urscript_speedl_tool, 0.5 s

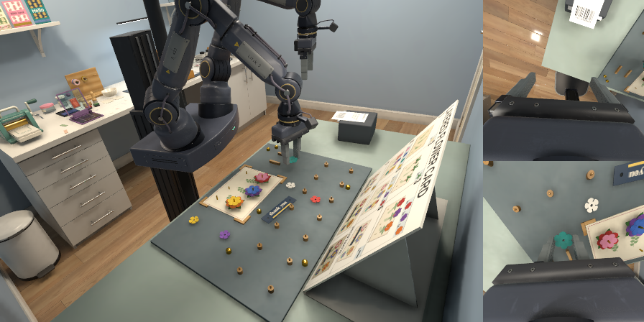R 98 463 728, 0 100 0, -80 0 -60, 35. L 211 294 1046, 0 100 0, -36 0 -93, 110. Base. Camera 522, -7 53 84, 99 13 0

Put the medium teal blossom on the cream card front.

speedl(in_tool([-0.044, 0.227, -0.030, 0.00, 0.00, 0.19]), a=5) # right
rq_move(178) # right
speedl(in_tool([0.000, 0.000, 0.000, 0.00, 0.00, 0.00]), a=5) # left
rq_move(0) # left
set_base([0.000, 0.000, 0.000])
